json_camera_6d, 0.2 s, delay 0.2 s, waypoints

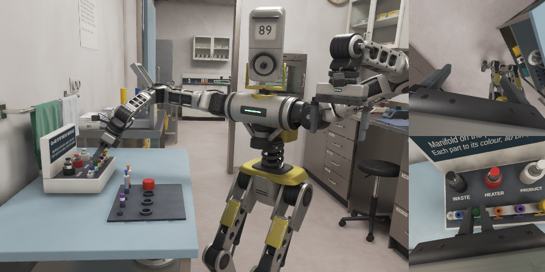R -426 86 1240, -57 82 8, -17 -21 96, 15. L 335 -10 806, -3 98 21, -74 -17 66, 110. Base. Camera 1268, 3 -98 -21
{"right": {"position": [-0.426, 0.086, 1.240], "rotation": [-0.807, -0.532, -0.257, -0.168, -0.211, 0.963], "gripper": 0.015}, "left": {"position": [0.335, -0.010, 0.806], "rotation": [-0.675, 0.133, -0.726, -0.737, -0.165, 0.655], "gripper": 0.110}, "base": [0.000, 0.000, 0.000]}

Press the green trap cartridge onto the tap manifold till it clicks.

{"right": {"position": [-0.426, 0.090, 1.241], "rotation": [-0.814, -0.521, -0.258, -0.168, -0.214, 0.962], "gripper": 0.000}, "left": {"position": [0.335, -0.010, 0.805], "rotation": [-0.675, 0.135, -0.725, -0.737, -0.164, 0.656], "gripper": 0.110}, "base": [0.000, 0.000, 0.000]}
